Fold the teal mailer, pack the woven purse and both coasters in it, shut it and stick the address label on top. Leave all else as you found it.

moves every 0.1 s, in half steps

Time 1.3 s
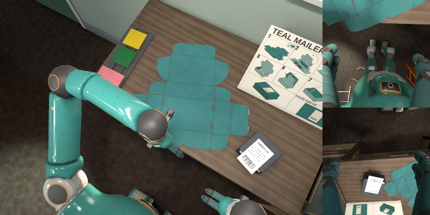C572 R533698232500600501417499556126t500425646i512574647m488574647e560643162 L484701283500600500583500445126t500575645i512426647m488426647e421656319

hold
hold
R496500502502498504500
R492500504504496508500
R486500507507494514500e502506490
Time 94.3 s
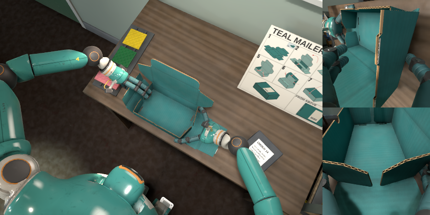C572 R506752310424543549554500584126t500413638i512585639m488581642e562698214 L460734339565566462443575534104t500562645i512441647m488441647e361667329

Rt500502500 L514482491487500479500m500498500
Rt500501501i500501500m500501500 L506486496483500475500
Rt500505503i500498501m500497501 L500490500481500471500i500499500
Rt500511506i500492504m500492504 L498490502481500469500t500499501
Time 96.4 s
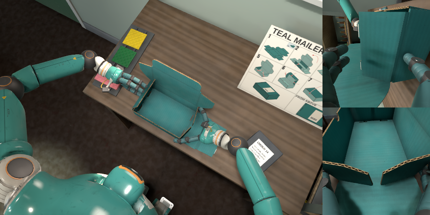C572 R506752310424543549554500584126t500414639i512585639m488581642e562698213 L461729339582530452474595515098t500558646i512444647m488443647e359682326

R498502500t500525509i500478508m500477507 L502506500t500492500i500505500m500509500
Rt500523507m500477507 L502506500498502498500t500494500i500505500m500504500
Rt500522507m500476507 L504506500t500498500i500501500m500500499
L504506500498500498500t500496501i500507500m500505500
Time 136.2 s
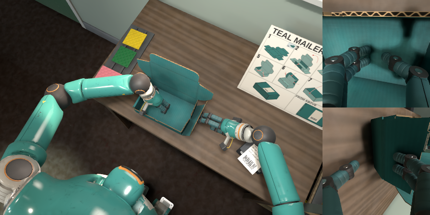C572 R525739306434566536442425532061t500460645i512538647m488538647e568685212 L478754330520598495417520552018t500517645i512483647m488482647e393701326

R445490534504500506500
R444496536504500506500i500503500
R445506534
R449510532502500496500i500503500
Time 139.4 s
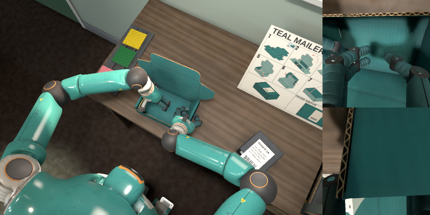C572 R512751320532573560412500547025t500480644i512525646m488519645e550679247 L480746330524597492418525552022t500521646i512483647m488482647e392698327

R500500500500500500500t500508498i500491499m500495499 L500500500
Rt500509497i500491498m500493498
Rt500509497i500491498m500492498 Lt500499500
Rt500510497i500491498m500492498 L498508500
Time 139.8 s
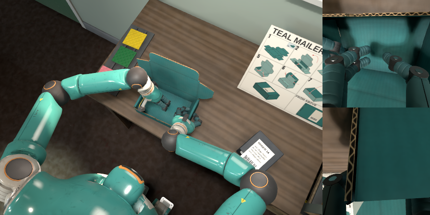C572 R512750320533573560412500547020t500483644i512522646m488516645e550679246 L480745330525597492418525552021t500520646i512483647m488482647e392698327

R498508500496498506500t500511497i500490498m500491498 L496530500502500504500
R494510502494498510500t500512496i500490497m500491497 L494548498502500506500
R498506500498500504500t500513495i500488496m500489496 L500514498498502500500
R502502498504504492500t500514494i500487496m500488496 L506458502494502490500
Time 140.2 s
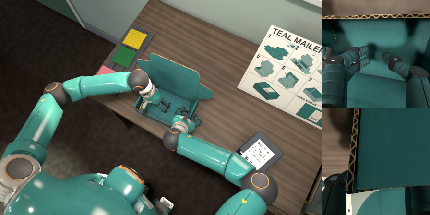C572 R511751320530575559412498547019t500483644i512521646m488516645e551679246 L479750330523597492418524552020t500519646i512483647m488482647e392700326

R502500498506504490500t500515494 L508426506491502484500
Rt500516494i500486496m500487496 L508418506489504482500
Rt500517493m500487495 L514424503489504480500
R500502500500502500500t500518492i500485495m500486494 L524436499487506479500
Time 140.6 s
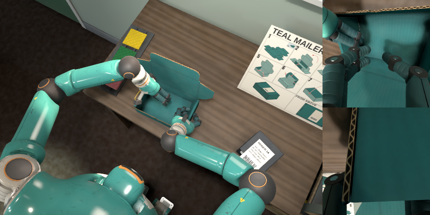C572 R512751320534572561412500548018t500483644i512520646m488515646e550680247 L483731331538591483425541552020t500519646i512483647m488482647e389695328

Rt500519492 L538460492487506479500
Ri500484495m500485494 L553482484487506477500
Rt500520491 L561496479485508477500
Rt500520490i500483494m500484493 L565502477485508477500
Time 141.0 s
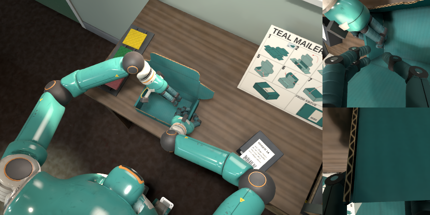C572 R512751320534572560413500549016t500484644i512519646m488515645e550680247 L495727327551581472436558550020t500519646i512483647m488482647e394698327

Rt500522490i500482494m500482493 L565504477485506475500
L563502477487506475500
R500502500t500522489i500484494m500482492 L563502477487508475500
Rt500521489i500485494m500481492 L563502479487508477500
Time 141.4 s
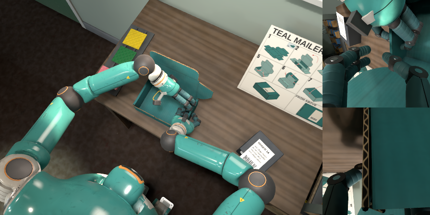C572 R512751320534572560413500549004t500490642i512512644m488511644e550680247 L509727322563567460451573547020t500519646i512483647m488482647e402703323

L539502486491504486500
L512500495
hold
Rt500518491m500482492
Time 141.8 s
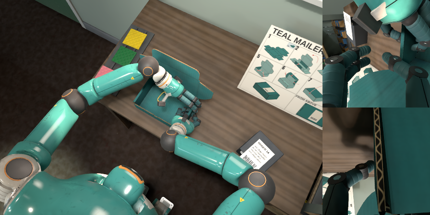C572 R512751320534572560413501549004t500490642i512512644m488510644e550680247 L513727320565563458455577545020t500519646i512483647m488482647e406705321

hold
hold
R500500498
L500500500
hold
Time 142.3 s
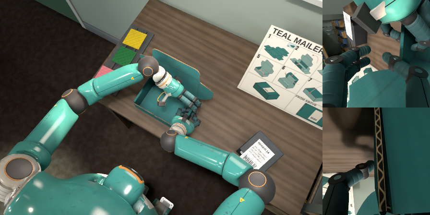C572 R512751320534572560413501549004t500491643i512512644m488511644e550680247 L513727320565563458455577545020t500519646i512483647m488482647e406705321

R500500498
hold
R500500500
Rt500513494i500492497m500486494 L504508500500502500500
Rt500510496i500495499m500489495 L512520502500508500500
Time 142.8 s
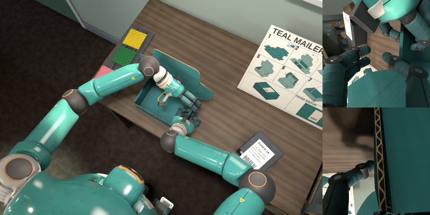C572 R512751319534572560413501549004t500490643i512512644m488511644e550680247 L513728321564563457455577546020t500519646i512483647m488482647e406705321

Rt500507497i500497499m500490496 L514528503500510500500
Rt500506498i500498500m500492497 L510530500
Rt500505499i500499500m500491497 L504526500500502500500
Rt500504499 L498522502
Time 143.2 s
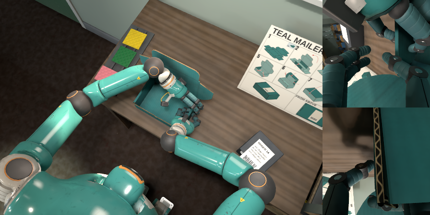C572 R512751319534572560413501549006t500489644i512513645m488511645e550680247 L515734321563563455457577548020t500519646i512483647m488482647e410706320

Rt500505498 L496518504
R500502500i500498500 L496516502
L496516502
R500502500t500505498 L496518502
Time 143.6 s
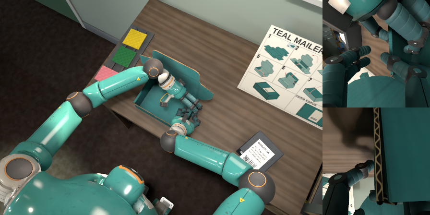C572 R512751319534572560413501549006t500489644i512513646m488511645e550680247 L514736321563563455457577548017t500516645i512483647m488482647e409707319

L496518502t500504501
R500502500 L496516502t500507502
Lt500509503
L498514500t500512504
